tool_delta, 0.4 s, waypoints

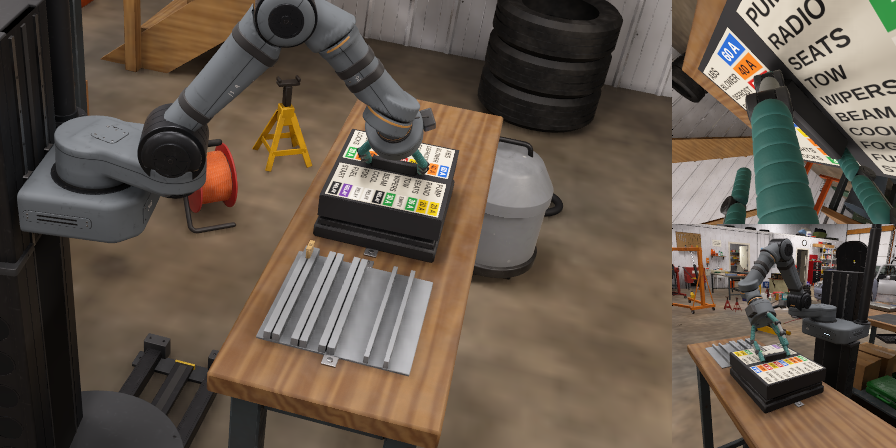R 208 803 1481, 18 64 75, -15 77 -62, 105. Base. Camera 927, 6 55 83, 99 -11 0

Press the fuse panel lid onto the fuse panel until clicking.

R501507503500500500491 B500500500
